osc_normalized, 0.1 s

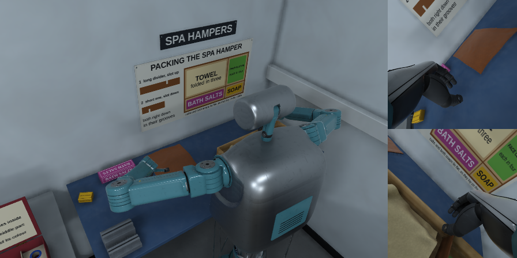R 521 -431 133, 15 2 -99, 98 15 15, 31, tips 15 24 124, 21 70 125, 4 70 125. L 435 331 123, -1 0 -100, -99 15 1, 30, tips 15 -24 125, 21 -69 125, 4 -70 125. Base. Camera -537 647 1200, 69 -41 -60, -49 -87 2

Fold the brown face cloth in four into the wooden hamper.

[0.000, 0.000, 0.000, 0.000, 0.000, 0.000, 0.37, 0.000, 0.000, 0.000, 0.000, 0.000, 0.000, 0.000, 0.000, 0.000, 0.000, 0.000, 0.000, 0.000, 0.000, 0.000, 0.37, 0.000, 0.000, 0.000, 0.000, 0.000, 0.000, 0.000, 0.000, 0.000, 0.038, 0.023, 0.060]
